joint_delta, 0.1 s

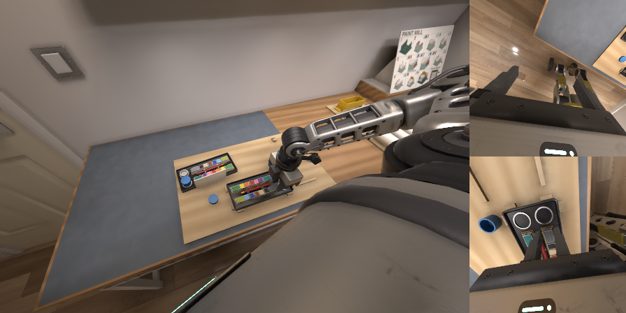R joints 61 86 -100 131 -120 63 -22, 250 -327 48, 0 0 -100, -96 26 0, 24. L joints 103 79 -79 130 -72 107 -126, 300 300 321, 0 0 -100, 0 -100 0, 110. Torso joints 466. Base. Head -34 50. Camera 104 -43 534, 53 -36 -77, -56 -83 0

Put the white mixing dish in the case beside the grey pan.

R516539521502544511448519 L500499500500500500501500 B500500500
